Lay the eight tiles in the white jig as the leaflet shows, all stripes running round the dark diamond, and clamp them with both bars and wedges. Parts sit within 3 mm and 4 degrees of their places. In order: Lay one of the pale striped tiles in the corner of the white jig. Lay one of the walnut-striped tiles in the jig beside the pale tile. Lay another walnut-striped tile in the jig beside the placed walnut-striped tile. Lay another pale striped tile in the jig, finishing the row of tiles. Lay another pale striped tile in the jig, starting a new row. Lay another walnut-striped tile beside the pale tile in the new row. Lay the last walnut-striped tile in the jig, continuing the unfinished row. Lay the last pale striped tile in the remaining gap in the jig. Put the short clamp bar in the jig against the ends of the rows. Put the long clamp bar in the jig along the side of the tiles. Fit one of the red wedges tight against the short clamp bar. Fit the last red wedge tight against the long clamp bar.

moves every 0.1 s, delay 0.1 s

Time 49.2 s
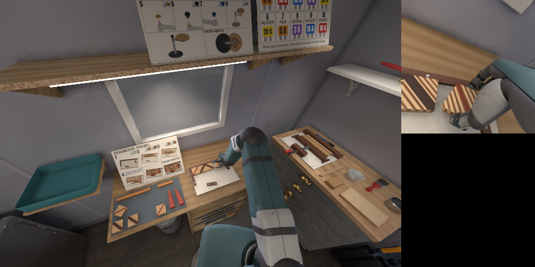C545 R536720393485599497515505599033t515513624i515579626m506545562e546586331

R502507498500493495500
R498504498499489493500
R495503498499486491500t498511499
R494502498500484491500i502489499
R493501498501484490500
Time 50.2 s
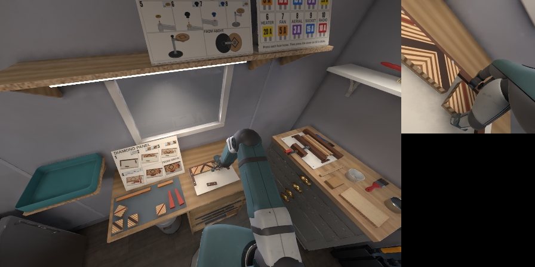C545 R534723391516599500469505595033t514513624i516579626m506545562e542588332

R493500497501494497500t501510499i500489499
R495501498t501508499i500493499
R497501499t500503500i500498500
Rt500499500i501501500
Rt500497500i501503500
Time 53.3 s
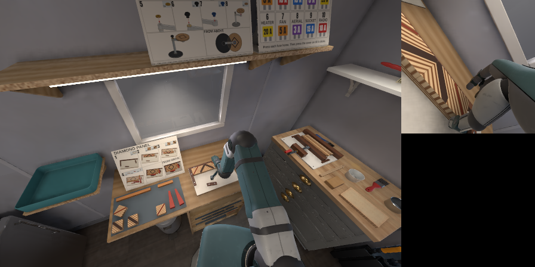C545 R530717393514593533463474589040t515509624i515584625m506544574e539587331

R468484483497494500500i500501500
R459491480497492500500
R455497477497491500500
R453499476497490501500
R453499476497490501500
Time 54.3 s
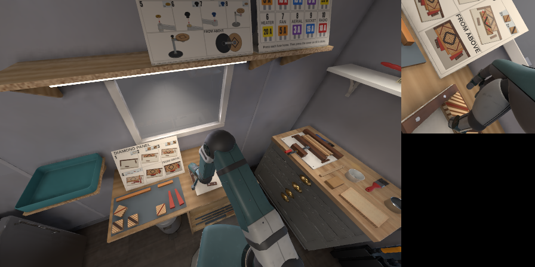C545 R485712369505597526435483574040t515509624i515585625m506544574e512579318

R452499475497490500500
R452499476497490500500
R452500475497490499500i500501500
R453500475497491499500
R453499475497491499500
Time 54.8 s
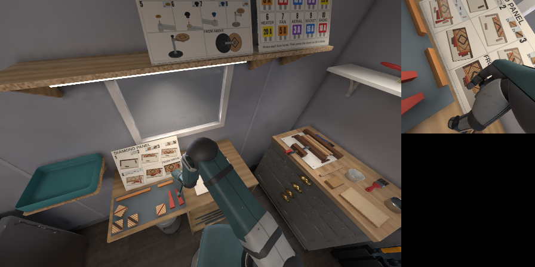C545 R459712356502598521422488562041t515508625i515585625m506544574e499579309

R453499474497491499500
R452500474497491499500
R452500475497492499500
R452500475497492499500
R453499474497492499500
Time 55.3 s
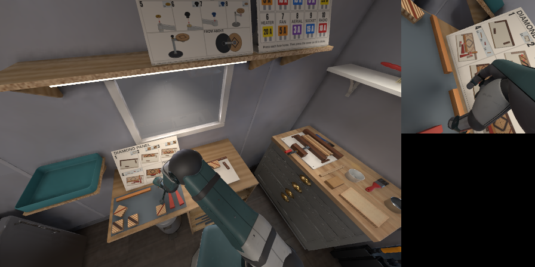C545 R433712343501599515413494548041t515508625i515586625m506544574e488582299

R453499474498492499500t500499500i500501500
R453500475498493498500
R452500475497493498500
R453499474498494498500
R453499474498494499500
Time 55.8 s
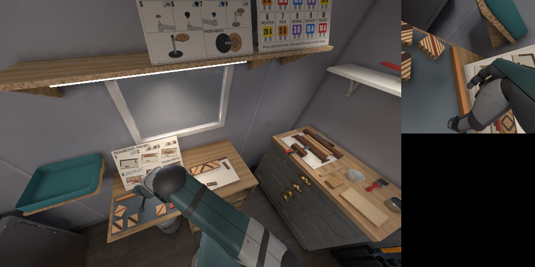C545 R408712329503599511407499536042t515507625i515586625m506544574e479589290

R453499475498494499500
R454501475498494498500
R457506477498495498500
R463511480499496499500
R475513486499497500500
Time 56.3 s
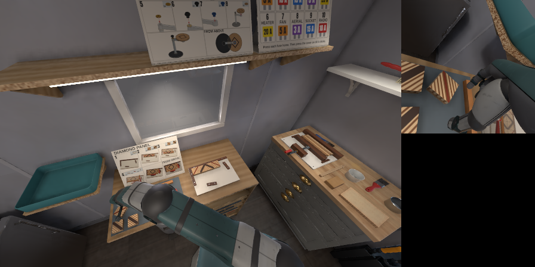C545 R383713316507599507403505525042t515507625i515586625m506544574e471605283

R487512493499499500500
R495507497
hold
hold
hold
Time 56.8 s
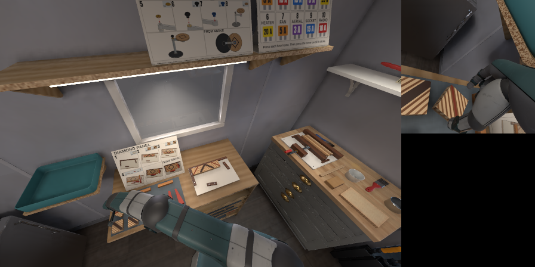C545 R378718313507600507403505524042t515507625i515586625m506544574e470612282

R500506500
R500512500i500499500
R500517500t500504500i500495500m500500499
R500518501m500500501
R500514501i500495500m500500501
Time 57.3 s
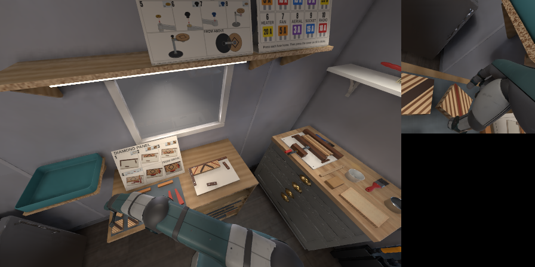C545 R378723313507600507403505524039t515509625i515584625m506544574e470619282

R500507500t500503500i500495500
Rt500503500
R501500500t500503500
Rt500502500i500497500m500500499
Rt501506499i501492499m500500497
Rt501511499i501488499
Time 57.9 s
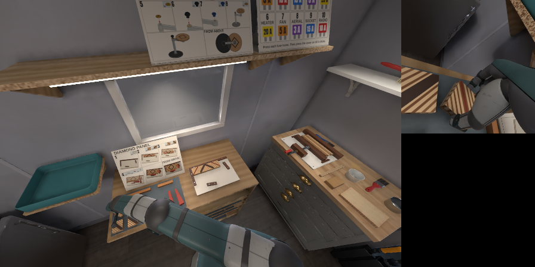C545 R378726314507600507403505524034t515512625i515579626m506544574e470621282

Rm500500497
Rt500513499i501487498m500500497
Rm500500497
R500499500m500500497
R500495500m500500497
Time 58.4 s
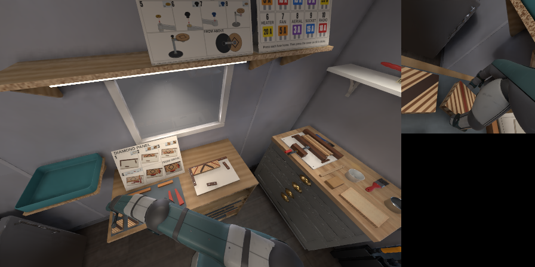C545 R378726314507600507403505524033t515512624i515577625m506544569e470620282

R501489500
R505478502500501500500i501489499m500500497
R512471505499502500500
R524472509499504500500t501512499m500500497
R536479514499506500500
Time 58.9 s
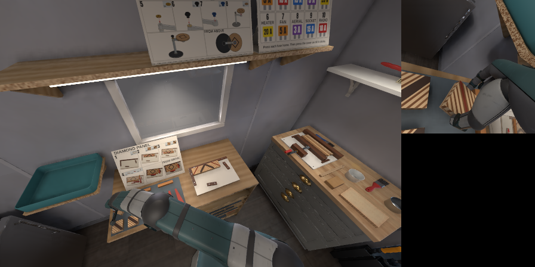C545 R382716315507600506404505526033t515513624i515578626m506544565e471610282

R544488518499507500500t501511499i501489498m500501498
R548496520499508500500
R550499521499509500500t501510499
R550500521499509500500t501511499
R551500521499509500500t501513499i501488499
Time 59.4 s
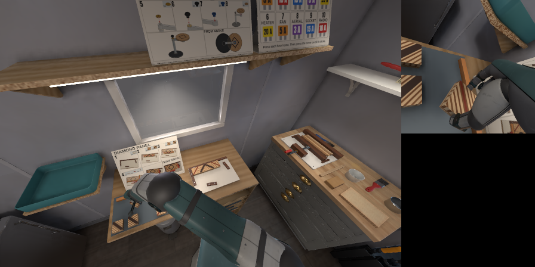C545 R406712325506600503409504540033t515512624i515577625m506545563e478589289

R551500521499510500500
R550499522499510500500i501488498
R550500522499510500500t500512499
R551500521499511500500
R551500521499511500500t501511499i501489499
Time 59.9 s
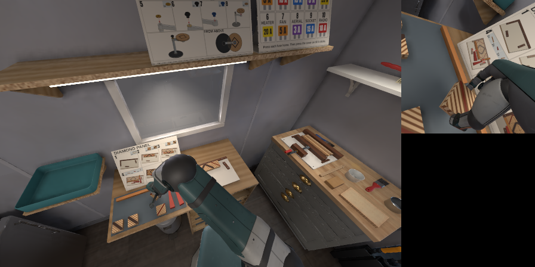C545 R434712336505600500418504557033t515513625i515577625m506545563e488580297

R551500522499511500500
R551500522499512500500
R551500522499513500500
R552499522499513500500
R552499521499513500500t500510499
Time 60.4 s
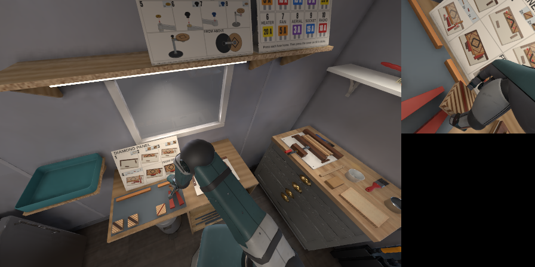C545 R464712348504600497435505576033t515513625i515578626m506545563e502574308

R552500521499513500500i501490499
R552500521500513500500
R552500522500514501500
R550503521499514501500
R546506518499512500500
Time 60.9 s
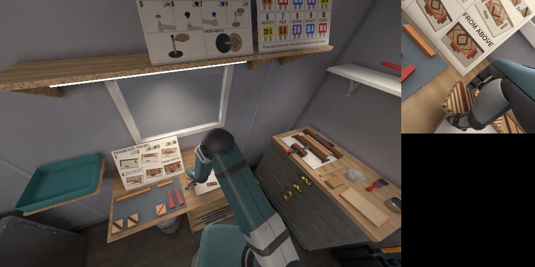C545 R491712359501600495457505590033t515513624i515578626m506545563e516573317

R534509513500509500500
R520509508500505500500
R510506504500502500500
hold
hold
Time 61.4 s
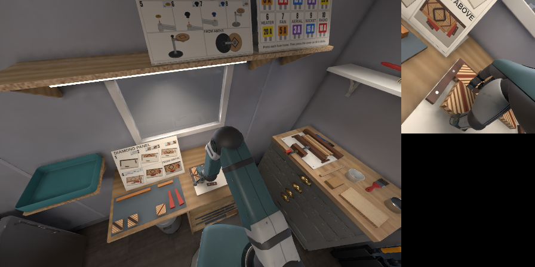C545 R501716363500600494465505594033t515513624i515578626m506545563e522576321

hold
R500504501500501500500
R500510502
R500515501
R499516500500500500500
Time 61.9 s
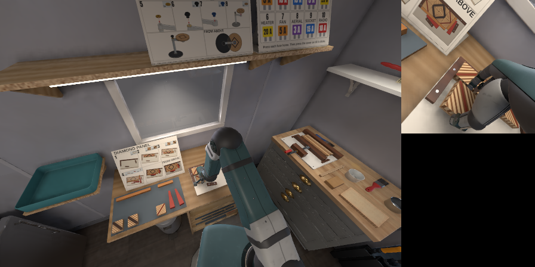C545 R501720363500600494466505594033t515513624i515578626m506545563e521580323

R496511499500500501500
R493506498t500508499i500492499
R494502497500500501500t500503500i500497500
R497500498t500499500i500501500
R498500499t500497500i500503500
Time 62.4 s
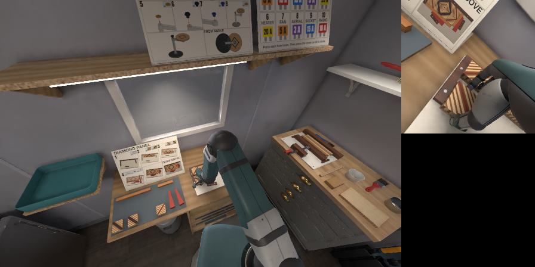C545 R498723363498600494466505594035t515512624i515579626m506545563e519583324

Rt501495500i501505500
hold
Rt500499500i500504500m500499503
Rm500499507
Rm500499508
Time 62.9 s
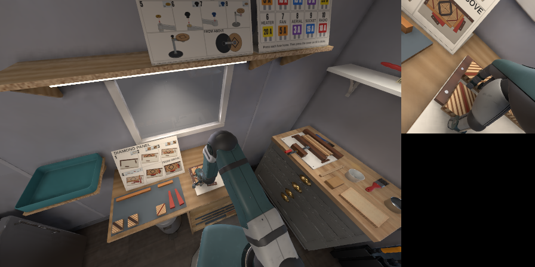C545 R498723362498600494466505594041t515508624i515585626m506544566e519583324

R501499499503500502500t500501500m500500506
R501498498507500503500m500500505
R503496498511500505500
R504495497515500506500i500499500
R505496498515500505500
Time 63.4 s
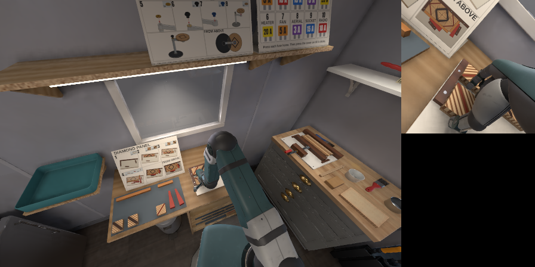C545 R499721362492599510466488593040t515509624i515585626m506543574e519585325

R506497501513500504500
R503498504509500503500
R498501506
R495501510
R494501511
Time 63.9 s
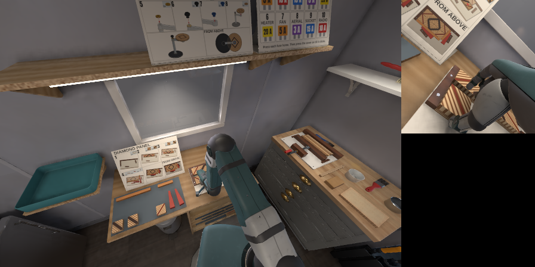C545 R499721365487596523467474591040t515509624i515584626m506543574e519589327

R495501508
R496501506
hold
hold
hold
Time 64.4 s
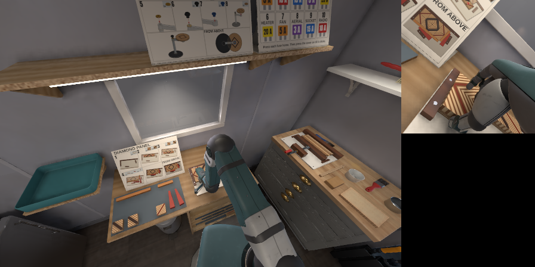C545 R497721368487597523467474591040t515509624i515584626m506543574e519590327

R501498499
R501495497
R498487495500500501500
R493480492499500503500i500501500
R482480486497499504500
R470484480496498506500
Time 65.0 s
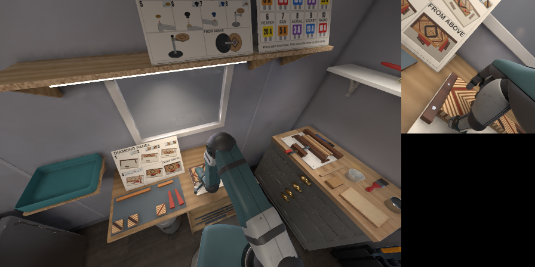C545 R496716366485596522467474591040t515509624i515584626m506543574e519585324

R462491475496496507500
R459497472496495507500t500499500
R458500471495495507500
R457501471494495507500
R456500471494495506500
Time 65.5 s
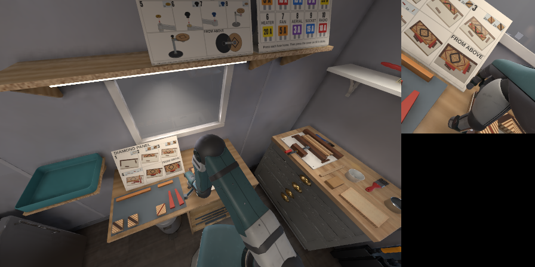C545 R474712350472595512464478590040t515508624i515585626m506543574e504581314

R456500470494495506500i500501500
R456500470494496506500
R457500471493496506500
R457500470493496505500
R456500470493496505500t500499500
